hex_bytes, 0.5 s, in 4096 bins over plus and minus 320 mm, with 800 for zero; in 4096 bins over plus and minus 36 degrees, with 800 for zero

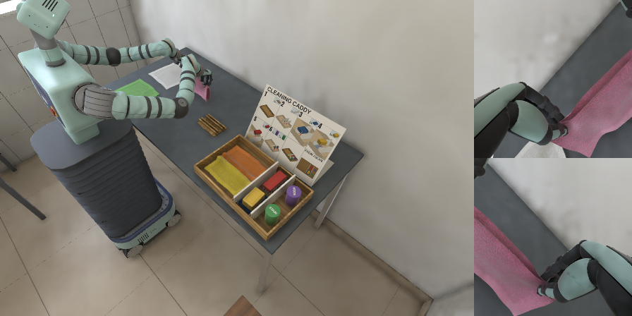R -165 930 1260, 0 100 0, 73 0 69, 3, tips 13 26 105, 18 41 105, 4 41 106. L -285 929 1387, 1 100 0, -73 0 -69, 3, tips 13 -28 105, 18 -43 105, 5 -44 106. Base. Camera 1858, 0 78 62, 100 0 0

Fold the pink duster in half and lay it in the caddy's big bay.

8007226FC800800800FFF8008008008008008008008008007FE8DD6F97F97F17FFFFF800800800800800800800800800800800800
